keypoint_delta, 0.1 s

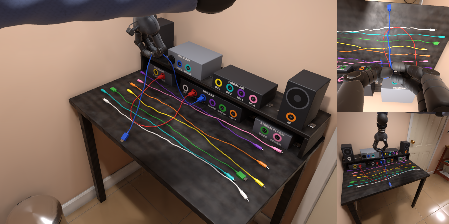R -53 474 1006, 18 97 17, -69 0 73, 0, tips 0 -11 159, 15 7 160, -15 6 161. Base. Camera 775, 1 60 80, 100 -1 0

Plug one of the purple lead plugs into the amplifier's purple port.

R497503506t500503498i500499499m500498499 B500500500
